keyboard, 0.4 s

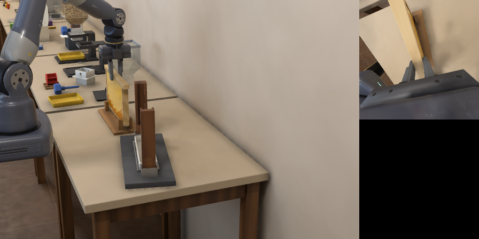R -243 597 2057, -1 100 0, 94 0 34, 22. Base. Camera 777, 0 35 94, 100 1 0

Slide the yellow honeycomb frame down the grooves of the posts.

> d1 r88 s33 e2 x22
